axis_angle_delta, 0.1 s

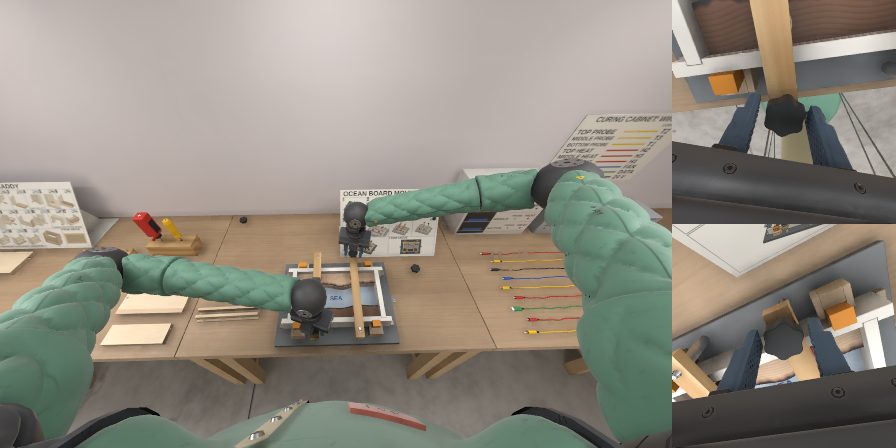R 672 -68 115, 0 0 -100, -19 -98 0, 46. L 389 67 114, 0 0 -100, -33 -94 0, 46. Base. Head 0 46. Camera 146 1 831, 69 0 -72, 0 -100 0

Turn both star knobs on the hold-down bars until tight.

right position: -0.1 -0.1 0.0; rotation: 0.00 0.00 1.00 28.5
left position: 0.0 -0.1 0.0; rotation: -0.04 -0.07 1.00 2.9
base: 0.0 0.0 0.0
head: 0.1 -0.1
